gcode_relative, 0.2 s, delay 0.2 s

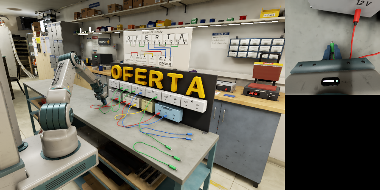R 615 421 876, 42 10 -90, 22 -98 0, 11. Base. Camera -177 -680 1363, 73 61 -29, 65 -76 2

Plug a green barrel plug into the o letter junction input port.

G91 G1 X-4.9 Y-3.8 Z26.4 A0.0 B0.0 C-1.0 S0.0
